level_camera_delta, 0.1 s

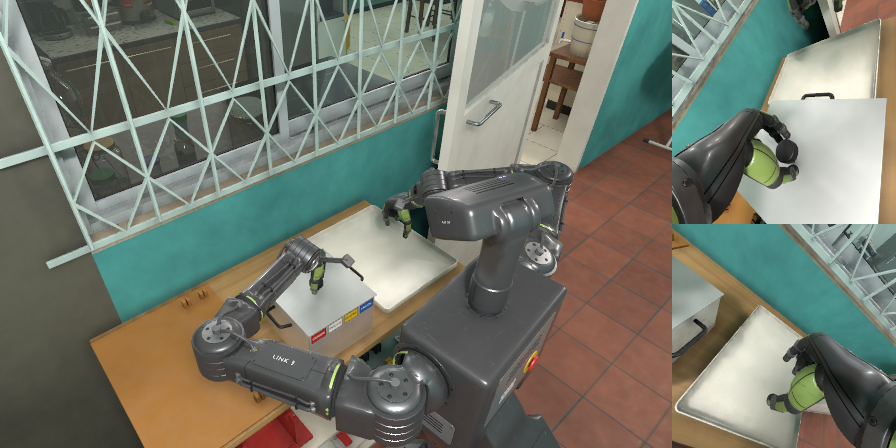R 169 876 1080, 1 100 -1, -63 2 78, 38, tips 15 10 125, 15 83 125, 6 44 74, -10 40 66, -21 39 60. L -57 910 897, -3 100 2, -12 1 -99, 43, tips 14 -18 124, 24 -75 126, 6 -75 126, -10 -42 57, -22 -41 51. Base. Camera 1089, 0 62 78, 100 1 0

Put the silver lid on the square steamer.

R500500500500500500499t500500500i500500500m500500499r500500500l500500500 L499500500500500500504t500502500i500497500m500498500r500501505l501501504 B500500500
